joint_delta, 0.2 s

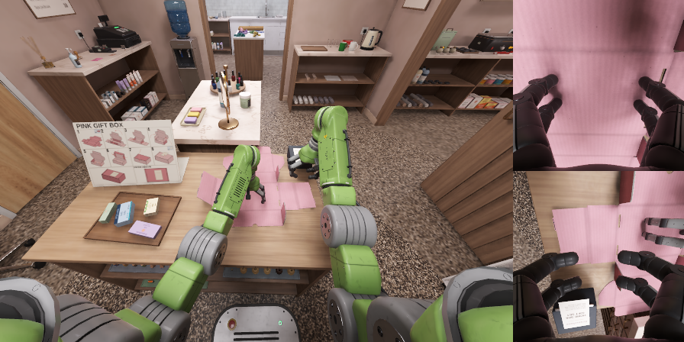R joints 4 14 79 24 119 162 18, 573 -192 144, 0 17 -99, -1 99 17, 45, tips 18 -31 130, 18 30 131, -18 31 131, -18 -30 131. L joints -20 10 59 39 128 137 59, 551 24 17, 1 0 -100, 0 100 0, 105, tips 18 60 147, 18 -61 146, -18 -61 147, -18 60 147. Torso joints 615. Base. Camera 110 -1 662, 69 -1 -73, -2 -100 0

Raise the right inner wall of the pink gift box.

R523488435560528457509499t500500500i500500500m500500500r500501500 L494507483494494489513505t500500499i500495500m500500500r500500500 T499
